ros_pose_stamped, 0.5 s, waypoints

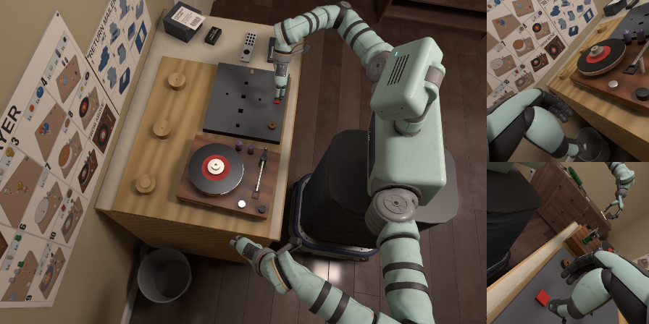R 425 -200 106, 0 1 -100, 0 100 1, 34, tips 13 16 105, 20 63 105, 6 62 105. L 457 358 164, -4 -13 -99, -94 33 0, 38, tips 12 -14 104, 18 -64 105, 3 -65 105. Base. Camera 488 503 1095, 2 -39 -92, -99 -15 4
right_pose: {position: {x: 0.4254, y: -0.2000, z: 0.1059}, orientation: {x: -0.001, y: -1.000, z: -0.003, w: 0.002}}
right_gripper: {position: 0.0343}
right_thumb: {thumb_x: 0.0127, thumb_y: 0.0158, thumb_z: 0.1045}
right_index: {index_x: 0.0203, index_y: 0.0631, index_z: 0.1051}
right_middle: {middle_x: 0.0057, middle_y: 0.0623, middle_z: 0.1055}
left_pose: {position: {x: 0.4570, y: 0.3576, z: 0.1641}, orientation: {x: 0.575, y: -0.815, z: 0.041, w: 0.056}}
left_gripper: {position: 0.0377}
left_thumb: {thumb_x: 0.0122, thumb_y: -0.0142, thumb_z: 0.1044}
left_index: {index_x: 0.0175, index_y: -0.0644, index_z: 0.1053}
left_middle: {middle_x: 0.0031, middle_y: -0.0647, middle_z: 0.1054}
base: {forward: 0.0000, left: 0.0000, turn_left: 0.000}

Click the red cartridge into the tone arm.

right_pose: {position: {x: 0.4254, y: -0.2000, z: 0.0939}, orientation: {x: -0.001, y: -1.000, z: -0.001, w: 0.002}}
right_gripper: {position: 0.0345}
right_thumb: {thumb_x: 0.0129, thumb_y: 0.0155, thumb_z: 0.1044}
right_index: {index_x: 0.0204, index_y: 0.0631, index_z: 0.1051}
right_middle: {middle_x: 0.0057, middle_y: 0.0624, middle_z: 0.1054}
left_pose: {position: {x: 0.4573, y: 0.3585, z: 0.1637}, orientation: {x: 0.579, y: -0.812, z: 0.042, w: 0.054}}
left_gripper: {position: 0.0381}
left_thumb: {thumb_x: 0.0124, thumb_y: -0.0142, thumb_z: 0.1045}
left_middle: {middle_x: 0.0031, middle_y: -0.0648, middle_z: 0.1054}
base: {forward: 0.0000, left: 0.0001, turn_left: 0.000}
